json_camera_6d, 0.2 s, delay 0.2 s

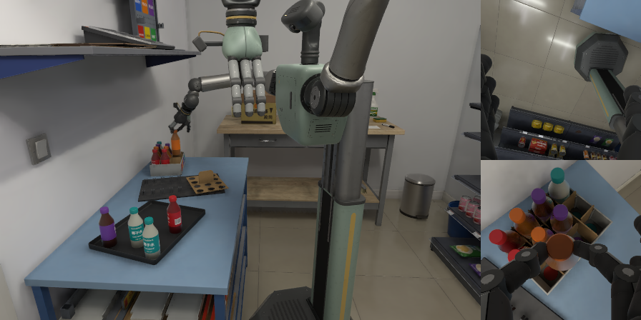R -365 -167 1733, -49 60 64, 63 -26 73, 20, tips 0 -20 144, 23 77 145, 0 17 146, -23 81 144. L 3 -120 645, 1 95 32, -18 -31 93, 126, tips 0 76 145, 23 -74 147, 0 -74 147, -23 -74 147. Base. Camera 636, -1 -95 -32
{"right": {"position": [-0.365, -0.167, 1.733], "rotation": [-0.601, -0.760, 0.250, 0.633, -0.261, 0.728], "gripper": 0.020, "thumb": [0.000, -0.020, 0.144], "index": [0.023, 0.077, 0.145], "middle": [0.000, 0.017, 0.146], "ring": [-0.023, 0.081, 0.144]}, "left": {"position": [0.003, -0.120, 0.645], "rotation": [-0.984, 0.067, -0.166, -0.179, -0.313, 0.933], "gripper": 0.126, "thumb": [0.000, 0.076, 0.145], "index": [0.023, -0.074, 0.147], "middle": [0.000, -0.074, 0.147], "ring": [-0.023, -0.074, 0.147]}, "base": [0.000, 0.000, 0.000]}

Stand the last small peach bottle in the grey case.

{"right": {"position": [-0.363, -0.137, 1.744], "rotation": [-0.601, -0.759, 0.250, 0.634, -0.262, 0.728], "gripper": 0.005, "thumb": [0.000, -0.004, 0.138], "index": [0.023, 0.078, 0.145], "middle": [0.000, -0.006, 0.135], "ring": [-0.023, 0.081, 0.144]}, "left": {"position": [0.004, -0.120, 0.645], "rotation": [-0.984, 0.067, -0.166, -0.179, -0.314, 0.932], "gripper": 0.126, "thumb": [0.000, 0.076, 0.145], "index": [0.023, -0.074, 0.147], "middle": [0.000, -0.074, 0.147], "ring": [-0.023, -0.074, 0.147]}, "base": [0.000, 0.000, 0.000]}
